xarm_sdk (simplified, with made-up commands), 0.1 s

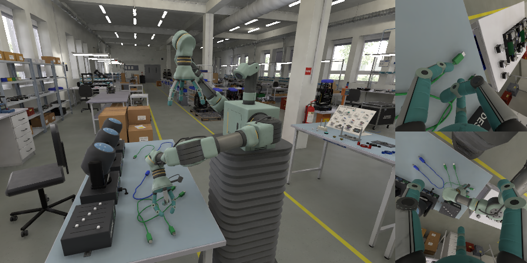R 379 56 1376, 0 0 -100, 0 100 0, 142, tips 0 -82 147, 71 41 147, -71 41 147. L 489 195 922, -12 64 -76, -14 75 65, 36, tips 0 -28 102, 21 -13 147, -21 -12 147. Base. Camera 574 932 1505, -27 -92 -29, -96 28 1
right.set_servo_cartesian([379.0, 55.6, 1375.7, -180.0, -0.2, 179.9])
right.set_gripper_position(850)
right.move_thumb(0.0, -81.8, 146.7)
right.move_index(70.7, 40.8, 146.7)
right.move_middle(-70.7, 40.8, 146.7)
left.set_servo_cartesian([488.9, 195.1, 922.5, 139.5, 0.3, -169.4])
left.set_gripper_position(213)
left.move_thumb(0.0, -28.1, 102.2)
left.move_index(21.4, -12.5, 146.6)
left.move_middle(-21.3, -12.3, 146.5)
base.move(0.0, 0.0, 0.0)

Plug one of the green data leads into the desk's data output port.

right.set_servo_cartesian([378.8, 55.8, 1375.6, -180.0, -0.2, 179.9])
left.set_servo_cartesian([488.1, 195.1, 921.1, 139.6, 0.3, -167.3])
left.set_gripper_position(214)
left.move_thumb(0.0, -28.8, 101.8)
left.move_index(21.0, -12.7, 146.6)
left.move_middle(-21.0, -11.9, 146.6)
base.move(0.0, -0.1, 0.0)
